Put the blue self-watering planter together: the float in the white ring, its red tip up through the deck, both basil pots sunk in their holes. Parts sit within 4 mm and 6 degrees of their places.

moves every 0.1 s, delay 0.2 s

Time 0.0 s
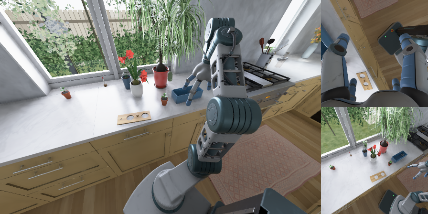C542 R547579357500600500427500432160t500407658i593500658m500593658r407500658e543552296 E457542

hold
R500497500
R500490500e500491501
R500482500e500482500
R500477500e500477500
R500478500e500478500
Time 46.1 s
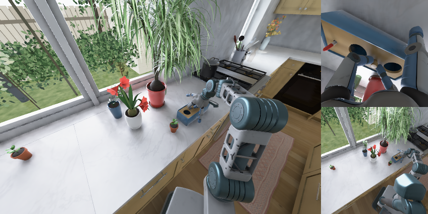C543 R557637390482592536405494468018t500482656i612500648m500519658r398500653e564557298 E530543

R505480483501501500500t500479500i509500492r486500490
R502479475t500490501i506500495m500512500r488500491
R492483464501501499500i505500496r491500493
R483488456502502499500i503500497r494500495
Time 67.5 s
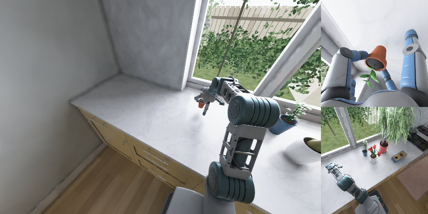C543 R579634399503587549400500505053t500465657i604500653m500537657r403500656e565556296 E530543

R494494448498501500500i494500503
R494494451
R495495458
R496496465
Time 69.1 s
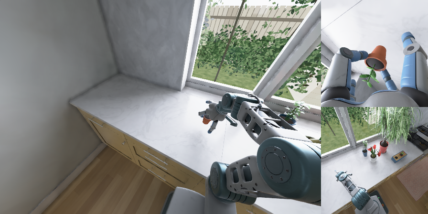C544 R574630361503588548400499508053t500465657i598500656m500537657r403500656e559552260 E530543

B464502442
R500499499 B459502435
B456503430
B455503427
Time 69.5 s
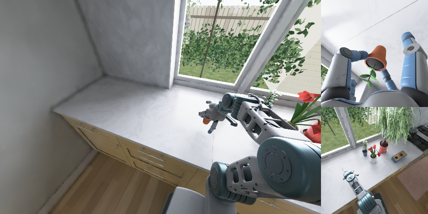C543 R575630361503588548400499508053t500465657i598500656m500537657r403500656e559552259 E530543

B455503428
B456503431
B460502436
B465502444
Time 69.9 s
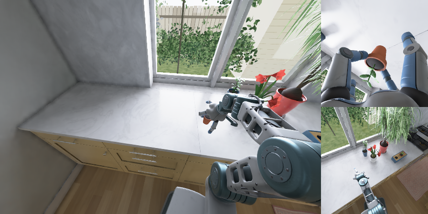C543 R575630361503588548400499508053t500465657i598500656m500537657r403500656e559552259 E530543

B471501453
B478501464
B486501478
R499500501 B494500490
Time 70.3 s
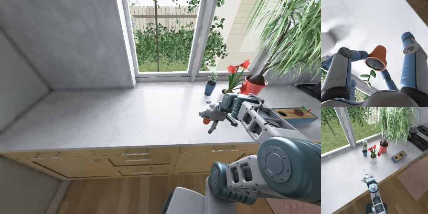C543 R575629361503588548400499508053t500465657i598500656m500537657r403500656e559552261 E530543

R498500501 B503500492
B512500481
R502501501 B521500465
B528499451
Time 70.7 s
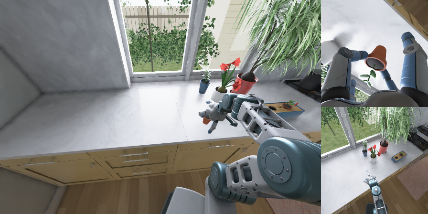C543 R575629361503588548400500508053t500465657i598500656m500537657r403500656e560552262 E530543

R503500500 B535498440
B540498433
B544497429
B546497425
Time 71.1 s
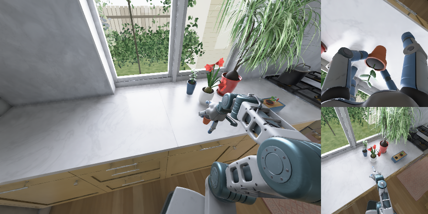C543 R575629361503588548400500508053t500465657i598500656m500537657r403500656e562552263 E530543

B545497426
B543497430
B540497436
B534498446
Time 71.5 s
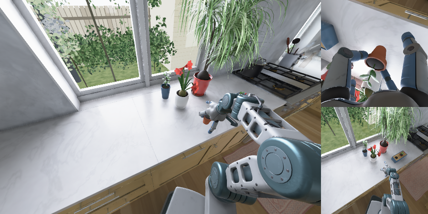C543 R575630360503588548400499508053t500465657i598500656m500537657r403500656e561552263 E530543

B527498458
B519499471
R498499499 B510499486
R497499500
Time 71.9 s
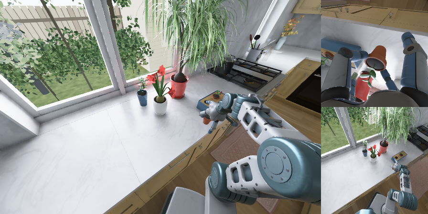C543 R575630361503588548400499508053t500465657i598500656m500537657r403500656e560552262 E530543

hold
hold
hold
hold
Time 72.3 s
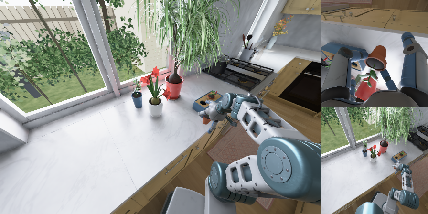C543 R574629361503588548400499508053t500465657i598500656m500537657r403500656e559552262 E530543

hold
R503497506 B500500500
R507494513500499500500
R512490522501498500500
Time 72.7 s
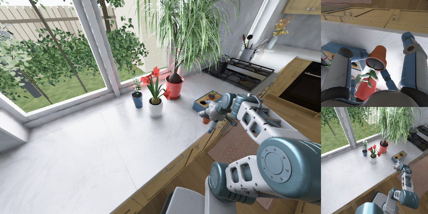C543 R574629361503588548400499508053t500465657i598500656m500537657r403500656e559552262 E530543

R515486530502497500500
R517484538502496500500
R518485543502496500500
R515490546502496500500
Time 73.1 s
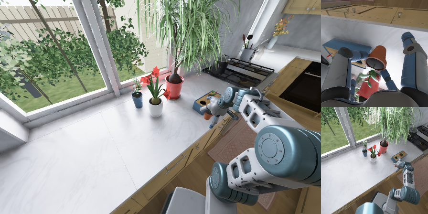C543 R580625372502587549400499504053t500465657i598500656m500537657r403500656e564551274 E530543

R510495547502496500500
R504500545502496500500
R500502540502497500500
R497503532502498500500t500511497
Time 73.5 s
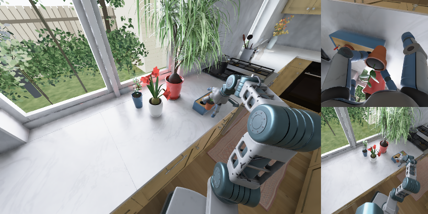C543 R585621391498587550400499498053t500465657i598500656m500537657r403500656e570555291 E530543

R496504525502498500500
R496504518
R496503512
R497501506t500511497m500482493
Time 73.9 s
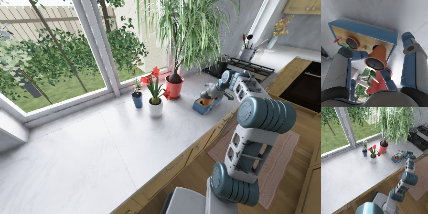C543 R584623404497586551400499495053t500464657i598500656m500537657r403500656e571560302 E530543

Rt500510497
R500500500501500500500m500483494
hold
Rm500484494
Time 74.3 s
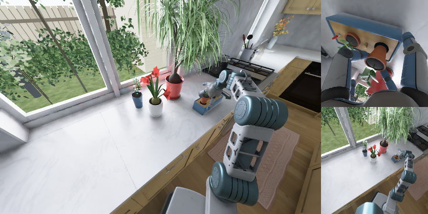C543 R583624406497586552400499494053t500464657i598500656m500536657r403500656e571560303 E530543

hold
R500503500
R500507501499500500500
R500514501
R500518501499500500500
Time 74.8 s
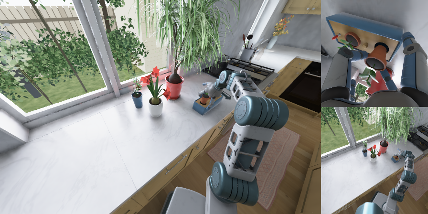C543 R583625407497585552400499494053t500464657i598500656m500537657r403500656e571561303 E530543

R499518501498500500500
R499517501
R500514500
R500511500499500499500
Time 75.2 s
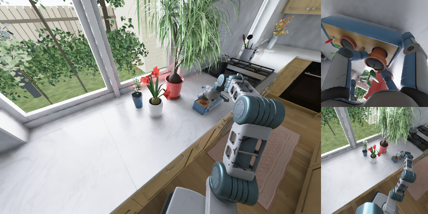C543 R583632407496587550400499494053t500464657i598500656m500537657r403500656e571562306 E530543

R501508500
R499507500500500500500
hold
hold
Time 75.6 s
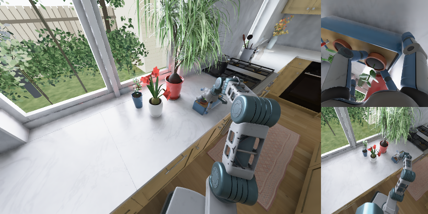C543 R583637407497587549400500494053t500464657i598500656m500537657r403500656e571563307 E530543

hold
hold
Rt500505499m500491498
R500499500t500500499m500501500
